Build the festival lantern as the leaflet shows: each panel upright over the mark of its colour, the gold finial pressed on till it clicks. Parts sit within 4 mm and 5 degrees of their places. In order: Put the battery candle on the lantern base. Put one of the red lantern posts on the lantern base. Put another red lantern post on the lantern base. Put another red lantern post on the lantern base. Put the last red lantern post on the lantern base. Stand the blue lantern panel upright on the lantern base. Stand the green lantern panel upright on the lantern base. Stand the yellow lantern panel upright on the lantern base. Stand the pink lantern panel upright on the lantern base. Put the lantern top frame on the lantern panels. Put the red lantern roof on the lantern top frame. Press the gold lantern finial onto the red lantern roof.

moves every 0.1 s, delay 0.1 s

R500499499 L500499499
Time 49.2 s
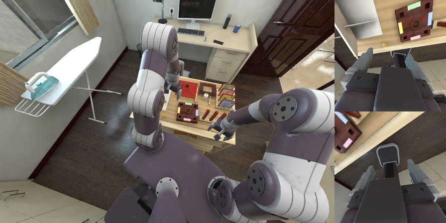C562 R577669301500600501580500440094e568548272 L509660366500600499580500440094e495547327 E536562

L500491498
L500478498
L500467498
L500460498
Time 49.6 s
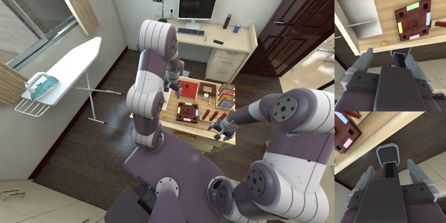C562 R577669301500600500580500440094e568548272 L509652366500600499580500440094e493543322 E536562

L500463498
L500472499
L500484499
hold
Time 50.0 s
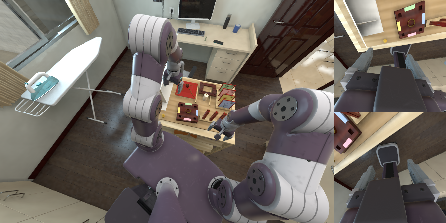C562 R577669301500600501580500440094e569548273 L509641366500600499580500440094e491538316 E536562

hold
hold
hold
hold
hold
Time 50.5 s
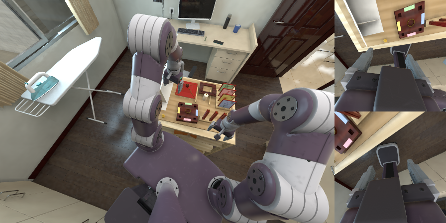C562 R577669301500600500580500440094e568548272 L509641366500600499580500440094e491538316 E536562

R500499497 L500498498
hold
hold
L499499498
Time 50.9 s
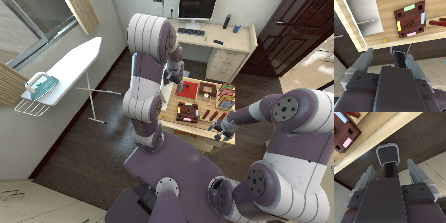C562 R577669300500600500580500440094e568548272 L509640366500600499580500440094e491538315 E536562

B500500503
B501498512
B501496524
B502495537
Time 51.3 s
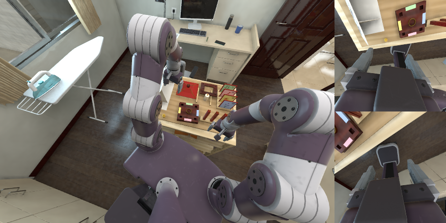C562 R577669300500600500580500440094e569548272 L509640366500600499580500440094e491538315 E536562

B502493547
B503492556
B503491565
B504490572
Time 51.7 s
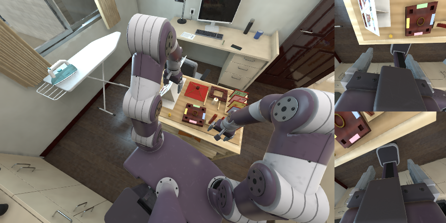C562 R577669300500600500580500440094e568548272 L508640366500600499580500440094e491538315 E536562

L500499499 B504489575
B504489577
B504489577
B504489577
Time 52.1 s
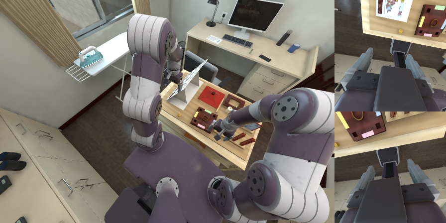C562 R577669300500600500580500440094e568548272 L508640366500600499580500440094e491538315 E536562

B504490572
B503491564
B503492557
B502493549
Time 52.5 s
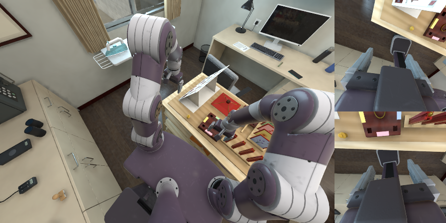C562 R577669300500600500580500440094e568548272 L508640366500600499580500440094e491538315 E536562

B502495537
B501496525
B501498512
hold
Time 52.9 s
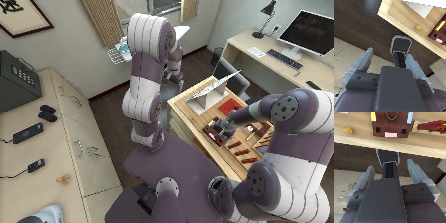C562 R577669300500600500580500440094e568548272 L508640366500600499580500440094e491538315 E536562

hold
hold
hold
E498500
E483500
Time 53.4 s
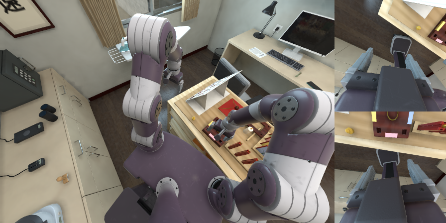C562 R577669300500600500580500440094e568548272 L508640366500600499580500440094e491538315 E536562

E457499
E424498
E393498
E369497
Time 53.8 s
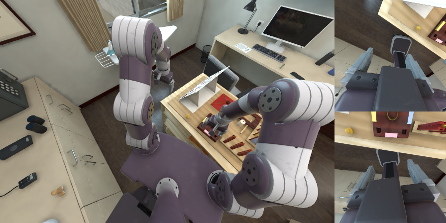C562 R562669314500600501591500457094e559548285 L482640365500600499591500458094e474538312 E525561

E353497
E349497
E355497
E369497
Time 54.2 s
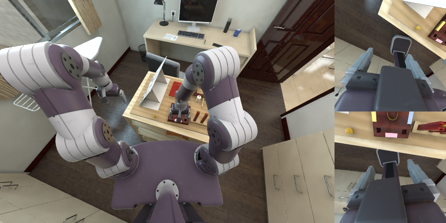C561 R503669335500600500598500518094e517548309 L408641329500600499598500518094e433538282 E489561

E395497
E428498
hold
hold
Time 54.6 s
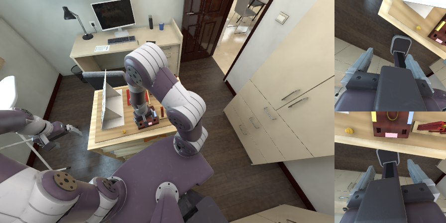C560 R459669326500600500581500558094e483549309 L376641280501600499581500558094e418538248 E464560

hold
hold
hold
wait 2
R501494511501502501468 L493493503503498503500
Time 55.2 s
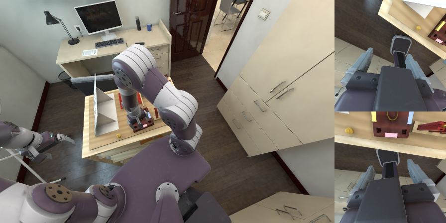C560 R456669324500600500579500561094e480549309 L374641276501600499579500561094e418538246 E462560

R501491524501504501500 L483486506506496506500
R502496538502506501500 L474478509509494508500
R502504549503508502500 L469474512511493510500
R502510555503509502500 L468474512511493511500
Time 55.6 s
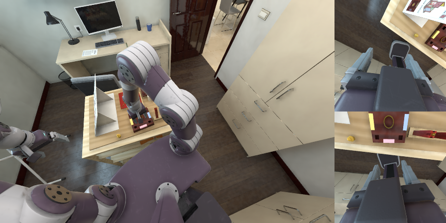C560 R456668337498600502583500555062e483550316 L365634280492599509575500566094e419537243 E462560

R502513556504509501500 L469474511510493511500
R503515555504509501500 L476479508508495508500
R503515555504508502500 L484486505506497506500
R502515555505508502500 L492492502504498503500
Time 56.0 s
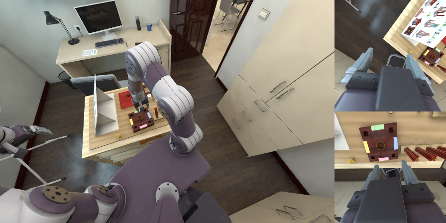C560 R457674361496600506590501544062e483559329 L353625284478595521569500572094e420536241 E462560

R502515555505509501500
R502515555505509501500
R503516555505509501500
R502517555505509501500
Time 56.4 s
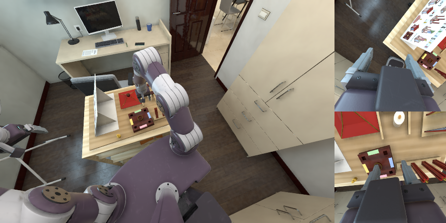C560 R457680385496599512595500532062e483571342 L352624284476594523568499573094e419536240 E462560

R502518554505508501500
R502520550504508501500
R502522543504508501500
R502521529504506501500
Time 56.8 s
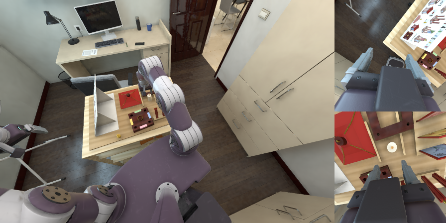C560 R458689407497598517598500520062e484588351 L352624284476594523568500573094e420536240 E462560

R501518515
R500511505502501500500
R500505500
hold
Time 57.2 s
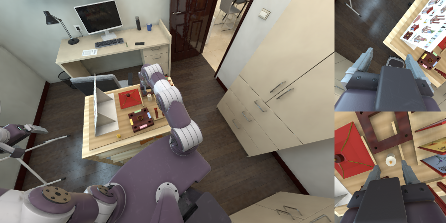C560 R458695413497598520599500516062e484595353 L352624284476594523568500573094e420536240 E462560

hold
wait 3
R500499499
hold
R500499499
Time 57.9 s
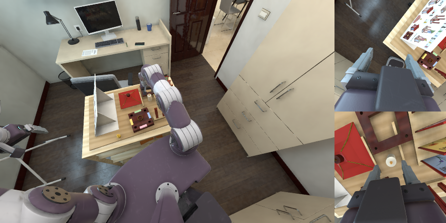C560 R458696413497598520599500516062e484595353 L352624284476594523568500573094e420536240 E462560

hold
hold
R501513499
R502528499
R502538499
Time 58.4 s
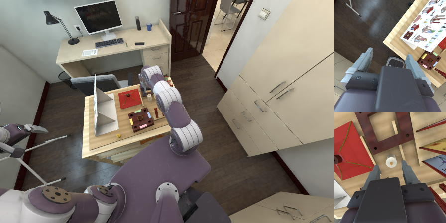C560 R458702413497598520599499516062e484600354 L352624284476594523568500573094e420536240 E462560

R502539500
R501530499
R501520499501500501500
R500509499
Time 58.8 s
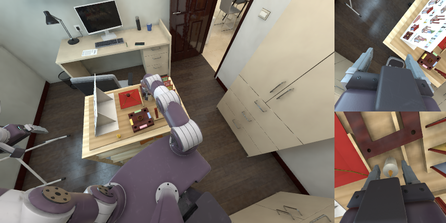C560 R458715413497598520599500516062e484613354 L352624284476594523568500573094e420536240 E462560

hold
hold
R501499499500500500465
hold
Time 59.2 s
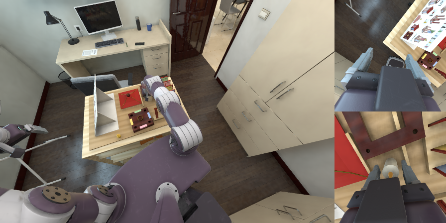C560 R458716413497598520599500516042e484614354 L352624284476594523568500573094e420536240 E462560

R501499499
hold
R501497498500501500500 L503500499499500500500
R500488494500502500500 L510506496497502498500
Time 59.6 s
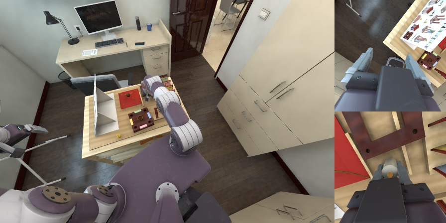C560 R458716413497598520599500515039e484613354 L352624284476594522568500573094e420536240 E462560

R497478489500504500500 L518513493495504495500
R493475474500508500500 L527519489492506492500
R490475460500511499500 L534524486489507490500
R488478452500512499500 L534525486488507490500
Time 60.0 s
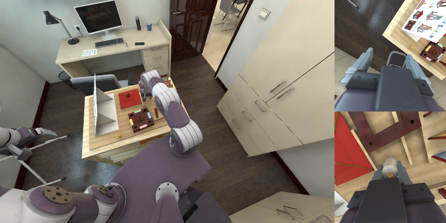C560 R455707403499598522600500504039e480599350 L363632280487598513574501568094e420537241 E462560

R487482450499513500500 L532524487489507490500
R487485449499513500500 L525518490492505492500
R487487449499513499500 L518512494494504494500
R487488449499513499500 L510505496
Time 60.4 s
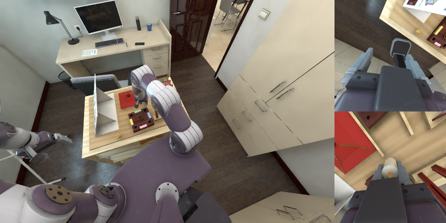C560 R449700382503598521599500485039e473586339 L373640276499600500579500561094e418538245 E462560

R487490448499513500500 L504501498
R488495451499512500500
R489500456499511500500
R493506470499508500500
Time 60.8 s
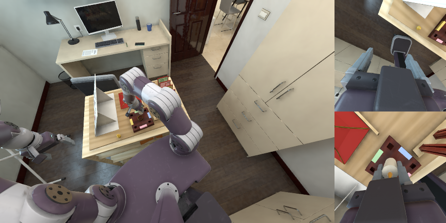C560 R443698362507598520595500468039e467582328 L374641276500600499579500561094e418538245 E462560

R497510484500505500500
R499509493
R501504498
hold
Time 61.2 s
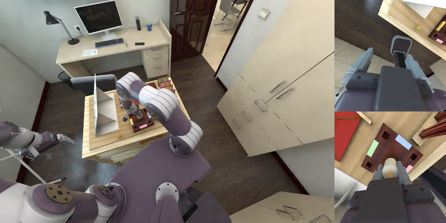C560 R442701358508598520593500464039e465584325 L374641276500600499579500561094e418538245 E462560

hold
hold
hold
hold
hold
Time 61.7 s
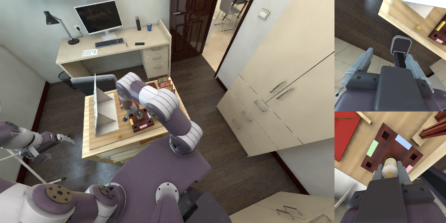C560 R442701358508598520593500464039e465584325 L374641276500600499579500561094e418538245 E462560

R501499500
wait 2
R501501500
R501503500499500501500
R501504500
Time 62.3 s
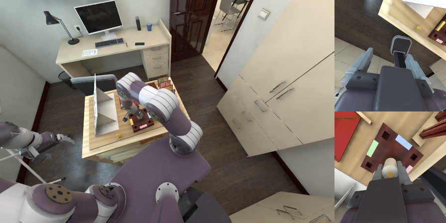C560 R442702358507598519593500464039e464585326 L374641276500600500579500561094e418538245 E462560

R501505501
R501505501500500501500
R501504500
R501505499
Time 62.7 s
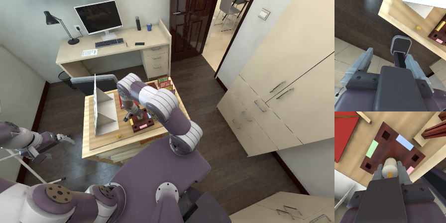C560 R442705358507598519593501464039e464587327 L374641276500600499579500561094e418538245 E462560

R501505499
R501505499
R501504500
R501504500
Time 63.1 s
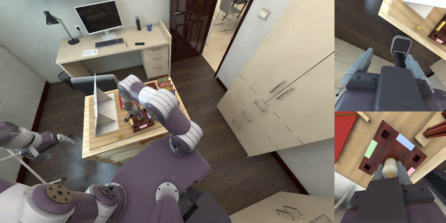C560 R442707358506598519593501464039e464589327 L374641276500600499579500561094e418538245 E462560

R501504499
R501503499
hold
hold
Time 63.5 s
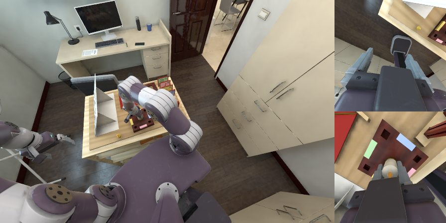C560 R442708358507598519593501464039e463590327 L374641276500600500579500561094e418538246 E462560

R501499500500500500500
hold
hold
hold
